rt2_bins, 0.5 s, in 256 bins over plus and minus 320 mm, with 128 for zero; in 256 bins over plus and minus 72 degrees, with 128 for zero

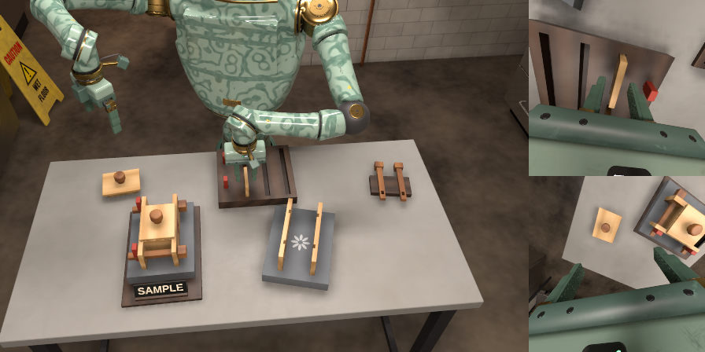R 481 -236 1169, 0 0 -100, 51 86 0, 110. L 388 106 933, 0 0 -100, 32 -95 0, 36. Base. Camera 1300 371 1968, -66 -15 -74, -23 97 0

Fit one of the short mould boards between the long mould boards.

0 128 128 128 128 128 128 0 128 128 124 128 128 128 173 128 128 128
